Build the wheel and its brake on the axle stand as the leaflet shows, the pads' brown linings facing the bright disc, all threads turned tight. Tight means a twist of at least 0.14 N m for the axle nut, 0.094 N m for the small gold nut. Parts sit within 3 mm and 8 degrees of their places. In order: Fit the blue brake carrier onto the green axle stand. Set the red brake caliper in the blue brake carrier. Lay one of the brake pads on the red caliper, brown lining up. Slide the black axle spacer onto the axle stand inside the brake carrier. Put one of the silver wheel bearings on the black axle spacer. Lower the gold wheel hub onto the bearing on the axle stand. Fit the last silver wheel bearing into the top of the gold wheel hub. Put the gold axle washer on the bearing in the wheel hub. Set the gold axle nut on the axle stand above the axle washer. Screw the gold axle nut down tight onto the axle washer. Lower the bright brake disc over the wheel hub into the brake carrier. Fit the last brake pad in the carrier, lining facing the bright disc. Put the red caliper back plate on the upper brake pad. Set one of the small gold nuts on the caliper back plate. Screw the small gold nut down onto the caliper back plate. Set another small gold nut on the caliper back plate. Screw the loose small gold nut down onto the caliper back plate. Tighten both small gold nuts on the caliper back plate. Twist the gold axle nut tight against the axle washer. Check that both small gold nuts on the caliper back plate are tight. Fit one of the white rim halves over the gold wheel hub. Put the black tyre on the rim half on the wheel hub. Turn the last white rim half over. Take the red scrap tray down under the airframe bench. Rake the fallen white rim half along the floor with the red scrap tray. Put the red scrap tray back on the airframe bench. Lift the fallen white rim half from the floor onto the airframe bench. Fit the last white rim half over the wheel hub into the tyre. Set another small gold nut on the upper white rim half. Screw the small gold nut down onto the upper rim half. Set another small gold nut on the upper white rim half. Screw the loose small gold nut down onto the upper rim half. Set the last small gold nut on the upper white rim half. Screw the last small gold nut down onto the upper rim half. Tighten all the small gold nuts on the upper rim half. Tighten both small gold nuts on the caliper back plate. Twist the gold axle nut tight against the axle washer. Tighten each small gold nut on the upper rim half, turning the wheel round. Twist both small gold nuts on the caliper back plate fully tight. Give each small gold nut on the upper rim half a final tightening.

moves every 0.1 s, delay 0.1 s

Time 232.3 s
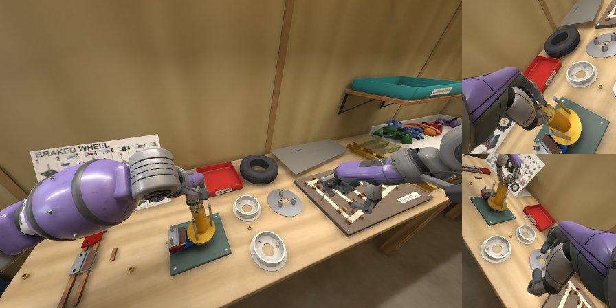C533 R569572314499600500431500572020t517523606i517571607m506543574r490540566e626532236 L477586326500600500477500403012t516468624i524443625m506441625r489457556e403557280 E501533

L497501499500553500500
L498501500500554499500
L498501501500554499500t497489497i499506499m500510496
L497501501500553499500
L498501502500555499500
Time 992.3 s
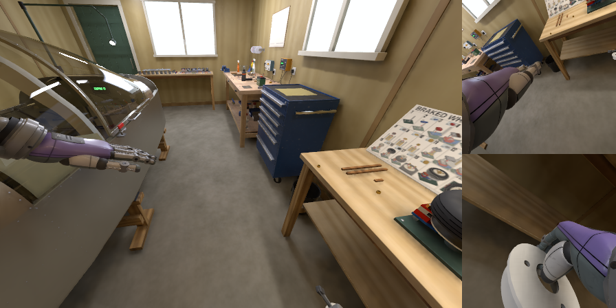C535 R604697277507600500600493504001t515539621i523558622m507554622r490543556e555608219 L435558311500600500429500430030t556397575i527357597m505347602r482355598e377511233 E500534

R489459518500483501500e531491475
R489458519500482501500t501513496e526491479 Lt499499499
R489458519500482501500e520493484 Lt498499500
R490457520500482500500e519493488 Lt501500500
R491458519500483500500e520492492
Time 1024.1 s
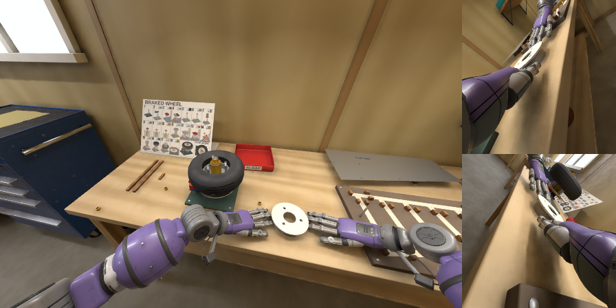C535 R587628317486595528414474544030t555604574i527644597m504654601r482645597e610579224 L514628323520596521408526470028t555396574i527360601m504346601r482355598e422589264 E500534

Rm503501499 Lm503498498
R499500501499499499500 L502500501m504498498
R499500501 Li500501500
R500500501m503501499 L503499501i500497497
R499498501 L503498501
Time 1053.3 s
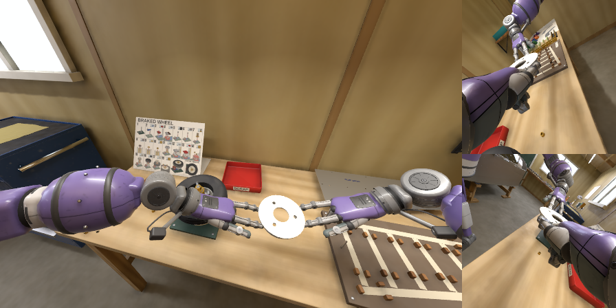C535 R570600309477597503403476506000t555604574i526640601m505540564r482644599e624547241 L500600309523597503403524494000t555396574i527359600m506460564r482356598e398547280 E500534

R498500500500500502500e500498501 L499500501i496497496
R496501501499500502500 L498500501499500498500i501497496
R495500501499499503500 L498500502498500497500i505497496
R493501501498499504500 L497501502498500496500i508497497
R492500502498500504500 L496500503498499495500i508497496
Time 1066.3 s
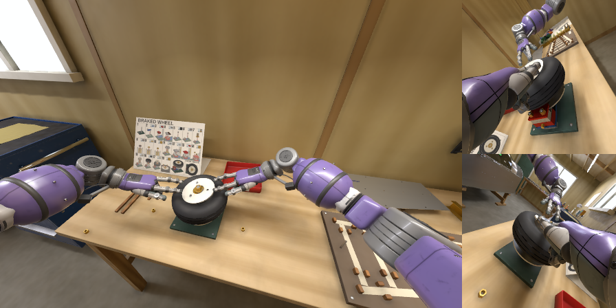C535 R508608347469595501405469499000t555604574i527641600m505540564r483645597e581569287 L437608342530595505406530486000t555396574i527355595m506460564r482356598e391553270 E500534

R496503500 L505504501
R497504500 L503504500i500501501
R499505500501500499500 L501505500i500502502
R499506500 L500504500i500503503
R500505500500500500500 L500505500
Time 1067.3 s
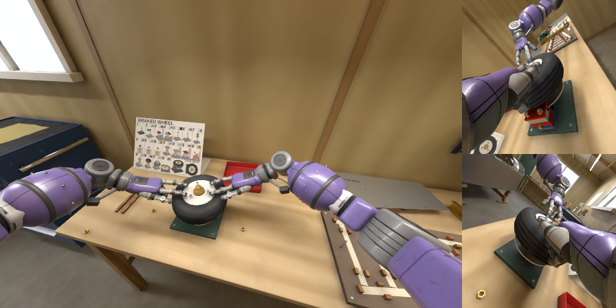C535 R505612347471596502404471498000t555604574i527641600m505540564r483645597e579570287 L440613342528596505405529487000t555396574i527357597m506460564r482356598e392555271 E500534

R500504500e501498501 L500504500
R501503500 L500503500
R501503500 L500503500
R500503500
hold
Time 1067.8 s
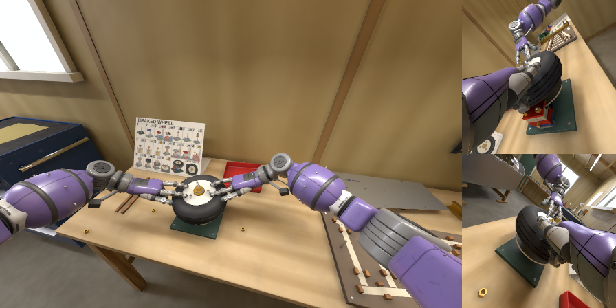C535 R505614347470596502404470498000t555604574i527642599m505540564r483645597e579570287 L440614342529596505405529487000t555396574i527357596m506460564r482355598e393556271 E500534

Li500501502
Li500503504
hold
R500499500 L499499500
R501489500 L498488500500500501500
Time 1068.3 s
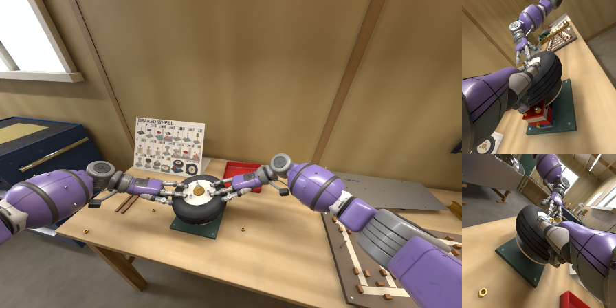C535 R505614347470595502405470498000t555604574i527643598m505540564r483645597e579570287 L440614342529596506405529487000t555396574i527357598m506460564r482355597e393556271 E500534

R505477501500500498500 L494475500500500502500i500501501e492484498
R515467502501500496500 L484466499500500504500i500499499
R526465501500500494500 L474463496499499506500i500498498
R533465498500503493500 L474460491498495508500i500498498
R536467494499506493500 L481459486497490508500
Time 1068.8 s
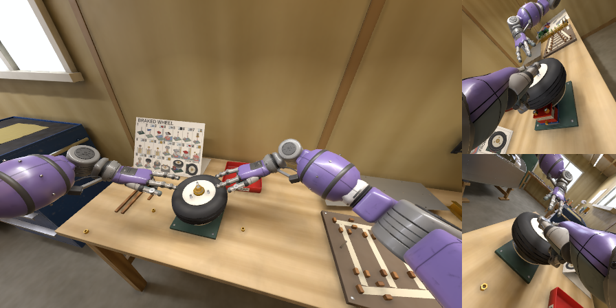C535 R513601347476597502403476499000t555604574i527641600m505540564r483645597e584564288 L432600341522597505404523485000t555396574i527357598m506460564r482355597e389548268 E500534

R540470489498510494500 L493462482497485507500
R541474484498514495500 L503467480496482506500
R540478480498517496500e542482471 L509472480496481505500
R539479479497518496500e539480468 L510473481497481505500
R538480479497519496500e535480467 L510474481497481504500
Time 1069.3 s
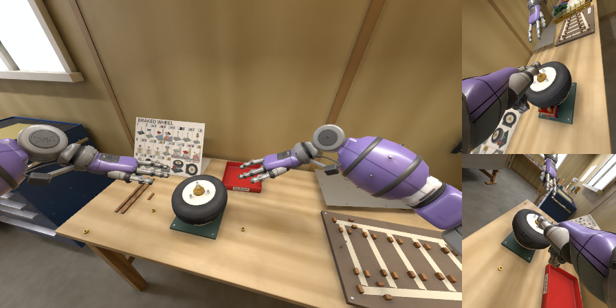C535 R534587340487599504403486522000t555604574i527641600m505540564r483645597e603555278 L430582332509600504410510457000t555396574i527356597m506460564r482355597e380537254 E500534

R539479479498519496500e531479465 L511473481497480504500i500500499
R538481479497518496500e528479464 L511476482496481504500
R538480479497518497500 L509477485497484504500i500500499
R539481479497519496500 L505487490498490502500i500500501
R538481480497518496500 L502495496i500500501
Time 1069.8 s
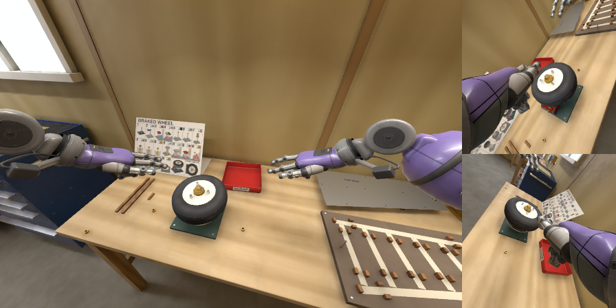C535 R554577329494600503416494553000t555604574i527641600m505540564r483645597e619544260 L435570323500600501428500431000t555396574i527356596m506460564r482355597e377532246 E500534

R534481482498516496500
R528485485498513497500 Li500498498
R517492491499508498500
R506497497
Li500500499
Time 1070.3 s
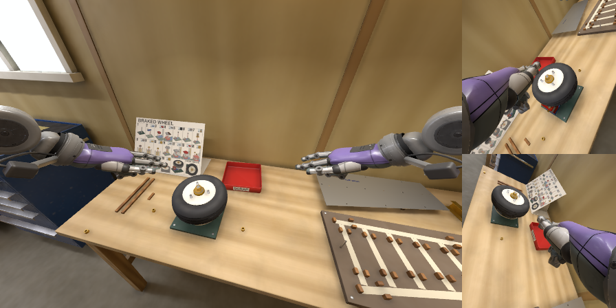C535 R568570321500600501430499571000t555604574i527641600m505540564r483645597e625535245 L435570323500600500429500430000t555396574i527355595m506460564r482355597e377531246 E500534

Li500501501
Li500502502
hold
Lt503502501i500503503m500500501
Lt519519512i499510511m500501513r500509508
Lt522548530i498520519m500490540r502548523
Lt499575544i498527521m500459556r506590504
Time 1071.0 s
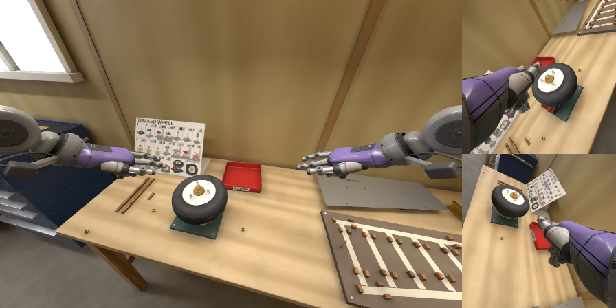C535 R568570321500600500429500571000t555604574i527642600m505540564r483645597e625535244 L435570323500600500429500430000t562400577i526360600m506461568r482358600e377531245 E500534

Lt456588539i498525516m502436544r507588464
Lt446569520i499518509m501445519r505550447
Lt460541503
Lt483518497m500491499
Lt490507498r500500497
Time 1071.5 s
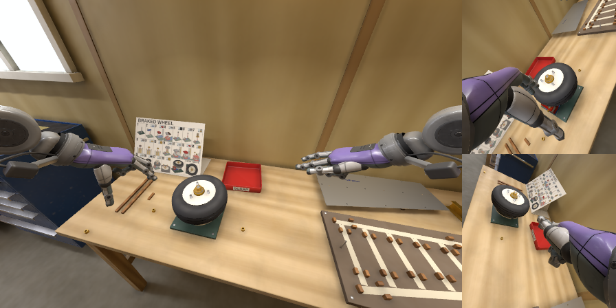C535 R568570321500600500429500571000t555604574i527642599m505540564r483645597e625535244 L435570323500600500429500430096t526506625i524393624m506396626r490460569e377531245 E500534

hold
Rt503498501i500500499m500500501 Lm500499500
Rt519481512i499492508m500499513r500491508
Rt521452530i498479517m500510540r502454523 Lt499500500
Rt499425544i498471520m500541556r505411506
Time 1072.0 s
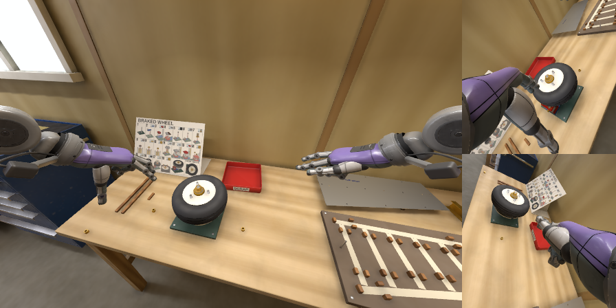C535 R568570321500600500429500571000t562599577i526638603m505539568r483642600e625535244 L435570323500600500429500430096t516513623i524394624m507394625r490460566e377531245 E500534

Rt457412538m501564544r507413465
Rt443431520i499488506m501555519r506448450
Rt460462504
Rt484482497m501510499r500498490
Rt491493497r500500494
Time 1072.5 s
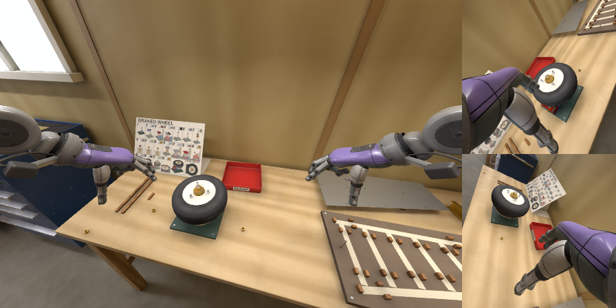C535 R568570321500600500429500571095t524495625i524606624m506604626r490540572e625535244 L435570323500600500429500430096t515512623i524394624m507394626r490460566e377531245 E500534

Rt494497499m500501500
R500505500499500500500e500505502 L500504500499500500500e500505502
R500514501498500500500t499500500e500517504 L500514501e500517504
R500524501e500528504 L500524501498500500500e499529505
R500524500e501529502 L500525500e499531503
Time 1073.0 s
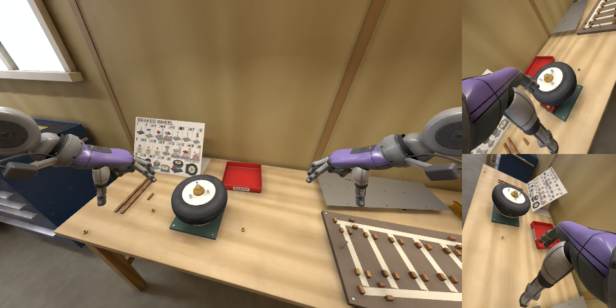C535 R568571320500600499429501571096t515488623i524606624m506606625r490540566e625536244 L435571321500600499429500430096t515512623i524394624m507394626r490460566e377532245 E500534

R500521499e502527501 L500521499500500500500e499529502
R500513499501500500500e502525502 L500512499502500500500e499527501
R500503500502500500500e501520502 L500503499e499521500
Re500510501 L500498500501500500500e500510501
Le500502500
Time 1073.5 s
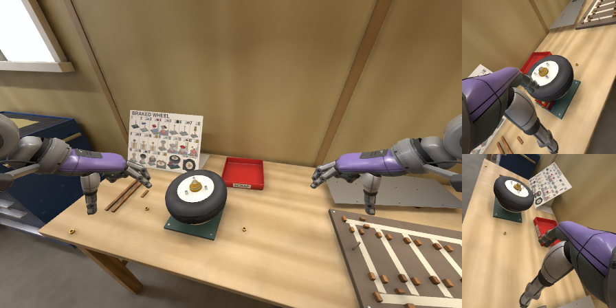C535 R568568314500600500429500571096t515488623i524606624m506606625r490540566e626538239 L435568315500600499429500430096t515512623i524394624m507394626r490460566e376535240 E500534

R500501500
hold
L500500500
Le500504500
Le501510502
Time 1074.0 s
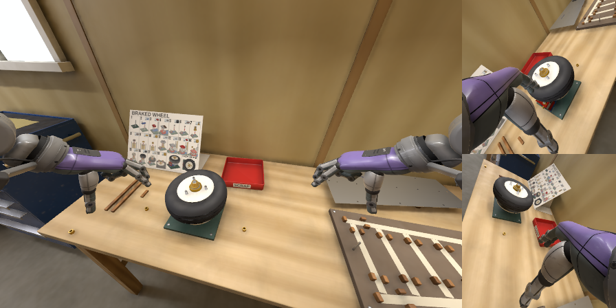C535 R568567314500600500429500571096t515488623i523606624m506606625r490540566e626538239 L435567315500600500429500430096t515512623i524394624m507394626r490460566e376536240 E500534

Le502515503
Le504521505
Le506525507
Le508530509
Le510533510
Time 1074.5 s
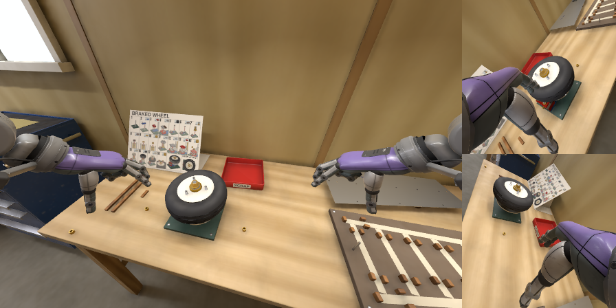C535 R568568314500600500429500571096t515488623i524606624m506606625r490540566e626539239 L435568315500600500429500430096t515512623i524394624m507394625r490460566e378544242 E500534

Le512532512
hold
hold
R500500500
hold
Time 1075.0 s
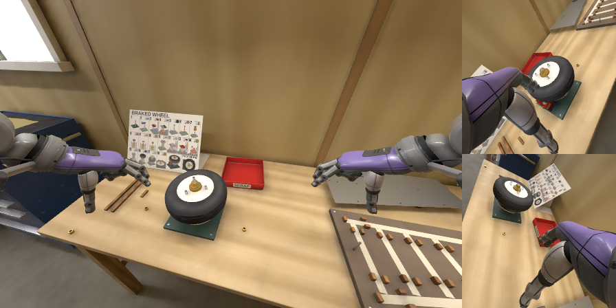C535 R568567314500600500429500571096t515488623i523606624m506606625r490540566e626538239 L435567315500600500429500430096t515512623i524394624m507394625r490460566e382555246 E500534

hold
hold
Re498510502
Re496519505 Le502503501
Re494525507
Re492530509
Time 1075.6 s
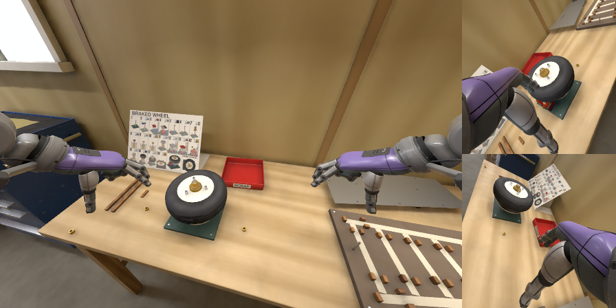C535 R568568314500600500429500571096t515488623i524606624m506606625r490540566e625543240 L435568315500600500429500430096t515512623i524394624m507394625r490460566e382556246 E500534

Re489533511
Re486533513
Re489523509
hold
hold
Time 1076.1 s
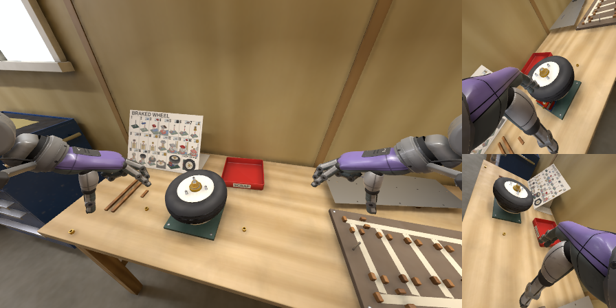C535 R568568314500600500429499571096t515488623i523606624m506606625r490540566e620557245 L435568315500600500429500430096t515512623i524394624m507394625r490460566e382556246 E500534

hold
hold
B500501499
B502506494
L500500500 B504513487
B506521480
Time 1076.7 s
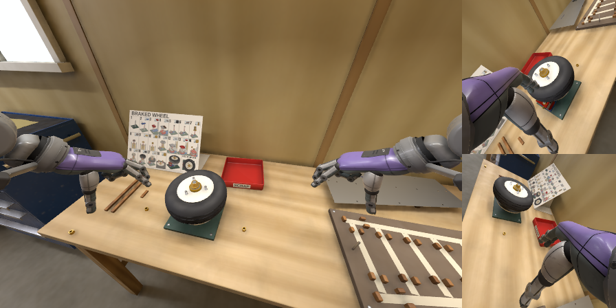C535 R568568314500600500429500571096t515488623i523606624m506606625r490540566e619558245 L435568315500600500429500430096t515512623i524394624m507394625r490460566e382556246 E500534

B508527474
B510531470
B511533467
B512534465
B511534466
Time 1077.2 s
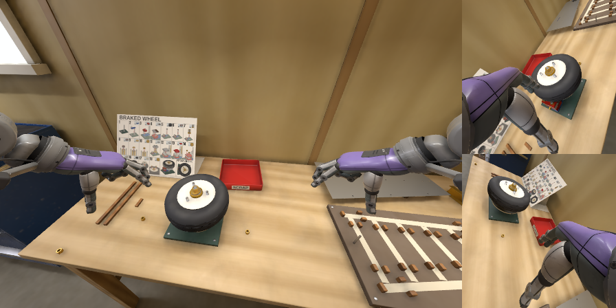C535 R568568314500600500429500571096t515488623i523606624m506606625r490540566e619558245 L435568315500600500429500430096t515512623i524394624m507394626r490460566e382556246 E500534

B510531470
B508526474
B507520480
B504513486
B502506493
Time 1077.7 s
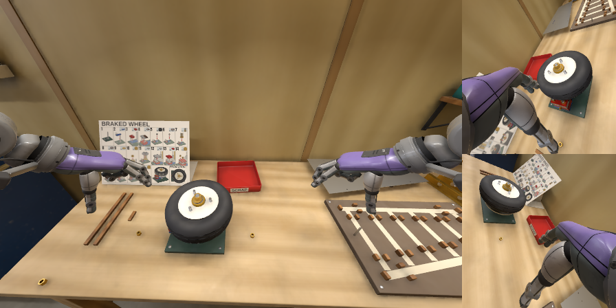C535 R568568314500600500429500571096t515488623i523606624m506606625r490540566e620558245 L435568315500600500429500430096t515512623i524394624m507394625r490460566e383556246 E500534

hold
hold
hold
hold
hold
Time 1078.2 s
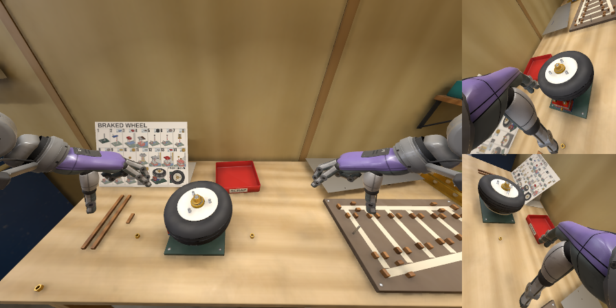C535 R568568314500600500429500571096t515488623i523606624m506606625r490540566e619558245 L435568315500600500429500430096t515512623i524394624m507394625r490460566e382556246 E500534

hold
hold
L495514502500497500500t500496502i500509502m500505500
L490529504500493500500t500490502i500515502m500510500
L487540506500491500500t500489501i500515501m500511500
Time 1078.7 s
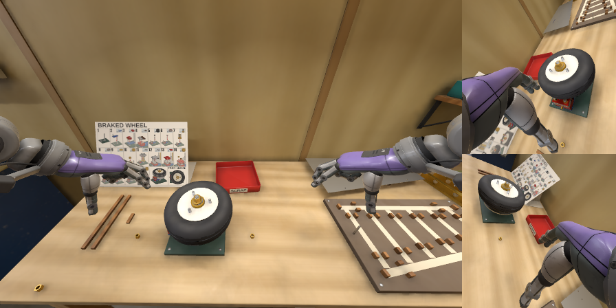C535 R568568314500600500429500571096t515488623i523606624m506606625r490540566e619558245 L434572316500600500431500428096t515510624i524400625m506397625r490460566e382557245 E500534

L486542506500491500500t500488500i500510500m500512500
L486543506500491500500t500490500i500509500m500512500
L485543507500490500500t500489500i500510500m500512500
L485543506501490501500t500488500i500510500m500512500
L485543506500490501500t500490500i500511500m500512500
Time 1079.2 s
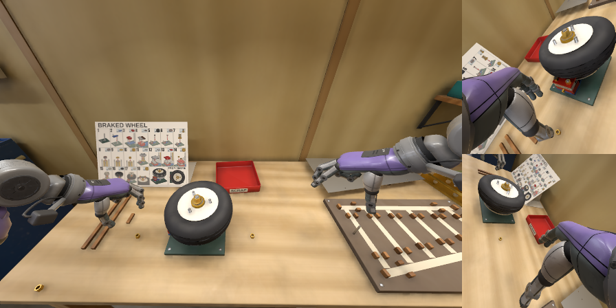C535 R568568314500600500429500571096t515488623i523606624m506606625r490540566e619558245 L426594319501600499444500417059t515491625i524419626m506416626r490460566e383564236 E500534

L487539506500491500500t500490500i500512500m500512500e509519490
L489534505500492500500t500490500i500507500
L493521503t500490500i500505500m500506500
Lt500498499i500504499m500503499
Lt501491498i499507498m500508498r500500498
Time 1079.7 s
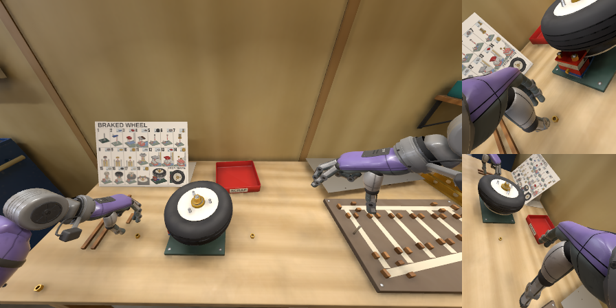C535 R568568314500600500429500571096t515488623i523606624m506606625r490540566e620558245 L421610321500600499455500411030t515476625i524432626m506431626r490460566e387572231 E500534

Lt500499500i500501500m500501500r500501500
Lt500492498i500502499m500503499r500500499
Lt499502501i500497501m500497501r500500501
L500502500501504500500
L500507500501511500500m500498501
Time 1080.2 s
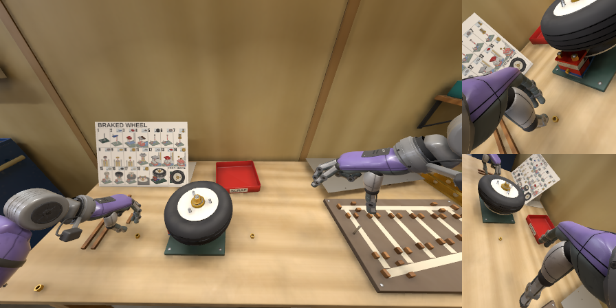C535 R568568314500600500429500571096t515488623i523606624m506606625r490540566e619558245 L421610321500600500454500411023t515472624i523435625m506434625r490460566e387572231 E500534

L500511500500517500500
L499512500500519500500
L499513500500520500500
L499514500500520500500
L500518501500517500500
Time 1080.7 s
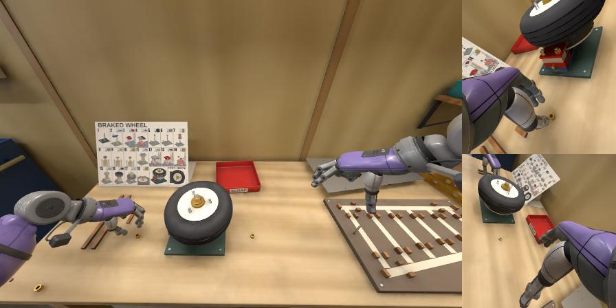C535 R568568314500600500429500571096t515488623i523606624m506606625r490540566e619558245 L421615321500600500429500429026t515474625i523433626m506433625r490460566e387571234 E500534

L500525501500512500500
L500526500500506501500
L500520500
L500512499
L500506499
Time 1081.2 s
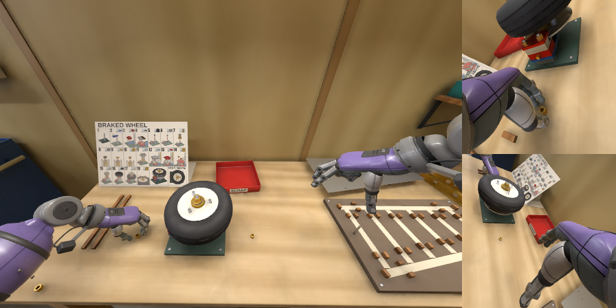C535 R568568314500600500429500571096t515488623i523606624m506606625r490540566e619558245 L421626322500600500420500441026t515474625i523433626m506433625r490460566e390575237 E500534

L500503500500500500500
hold
Li501499500
Lt500493500i500506500m500505500
Lt500494500
Lt500493500i500506500m500505500
Lt500492499i500506500m500505500
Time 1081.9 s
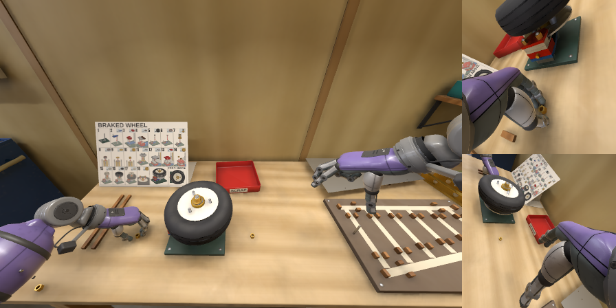C535 R568568314500600500429500571096t515488623i523606624m506606625r490540566e619558245 L420626322499600500420500441021t515473625i524437626m506436625r490460566e390576237 E500534

Lt500492499i500506500m500505500
Lt500491499i500507500m500506500
Li500507499m500506499
L501503499t500492499m500506499
Lt500494498i499502499m500502499
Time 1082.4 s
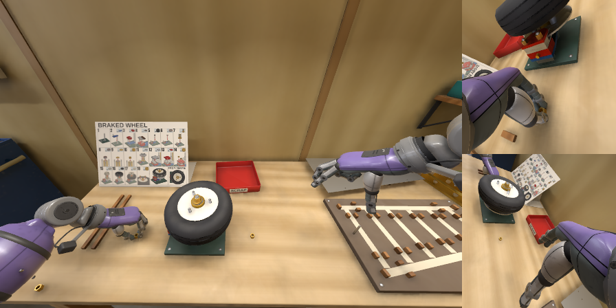C535 R568568314500600500429500571096t515488623i523606624m506606625r490540566e619558245 L420626322499600500420500441008t515468625i524446626m507444626r490460566e390576237 E500534

Lt501488496i499504498m499504498r500500498
Lt502483494i498506497m499506496r500500497
Lr500500497
Lt502484495i498507498m500507497r500500497
Lr500500497
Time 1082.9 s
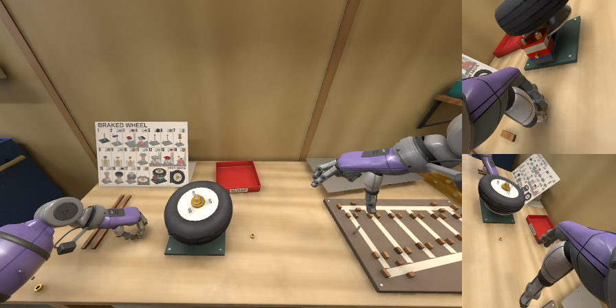C535 R568568314500600500429500571096t515488623i523606624m506606625r490540566e619558245 L420626322499600500420500441004t514465624i524447625m506445625r490460563e390576237 E500534

Lr500500497
hold
Lr500499497
L501498500
L501489500
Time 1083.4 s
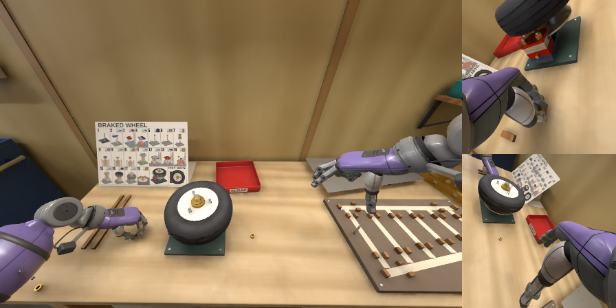C535 R568568314500600500429500571096t515488623i523606624m506606625r490540566e619558245 L421626322499600501420500441004t514465624i524448626m506445625r490459558e390576237 E500534

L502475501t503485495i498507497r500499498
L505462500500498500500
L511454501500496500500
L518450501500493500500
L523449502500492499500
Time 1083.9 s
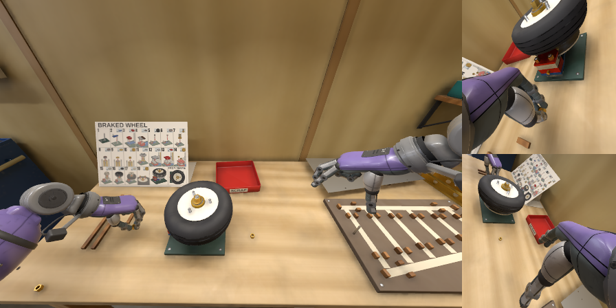C535 R568568314500600500429500571096t515488623i523606624m506606625r490540566e620558245 L424610322499600501422500437004t515465624i524447626m506445625r490458556e387571238 E500534

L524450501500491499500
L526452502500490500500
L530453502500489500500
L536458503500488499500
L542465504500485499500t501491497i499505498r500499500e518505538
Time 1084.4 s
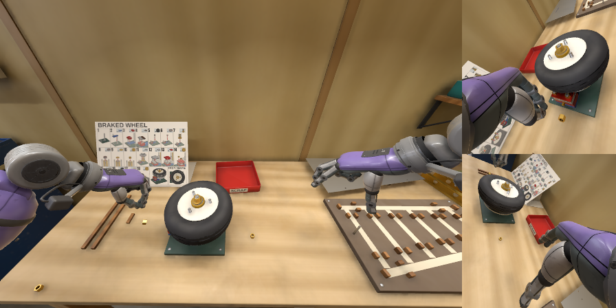C535 R568568314500600500429500571096t515488623i523606624m506606625r490540566e620558245 L438584323499600501434500424000t515458622i523450625m506449623r490458556e386565245 E500534

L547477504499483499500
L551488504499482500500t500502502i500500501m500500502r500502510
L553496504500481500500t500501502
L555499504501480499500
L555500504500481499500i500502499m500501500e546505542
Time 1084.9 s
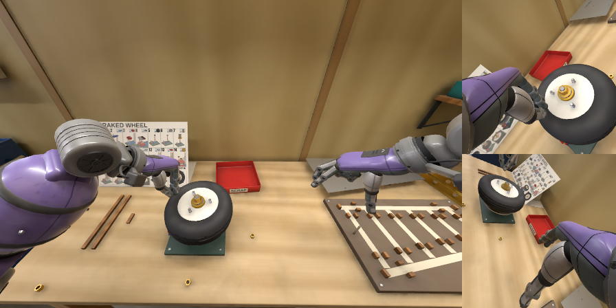C535 R568568314500600500429500571096t515488623i523606624m506606625r490540566e619558245 L464576325499600500461500408000t515459624i524449626m506449625r490460565e400569267 E500534

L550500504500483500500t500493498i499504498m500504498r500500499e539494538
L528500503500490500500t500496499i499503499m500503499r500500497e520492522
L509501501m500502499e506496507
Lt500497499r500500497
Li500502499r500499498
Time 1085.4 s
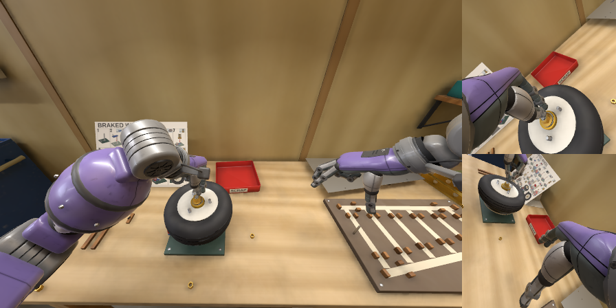C535 R568568314500600500429500571096t515488623i523606624m506606625r490540566e619558245 L480576326500600500480500402000t515459624i523450626m506450625r490460563e415569282 E500534

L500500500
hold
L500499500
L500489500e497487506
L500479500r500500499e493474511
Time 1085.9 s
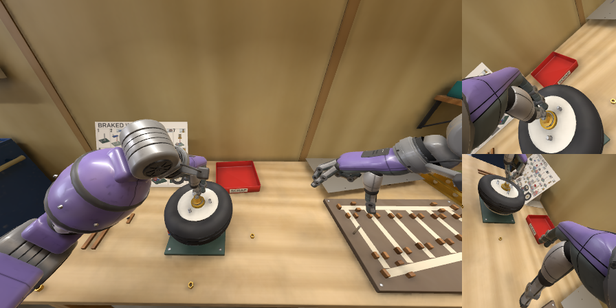C535 R568568314500600500429500571096t515488623i523606624m506606625r490540566e619558245 L480575326500600500480500402000t515459624i524450625m506450625r490459561e415569281 E500534

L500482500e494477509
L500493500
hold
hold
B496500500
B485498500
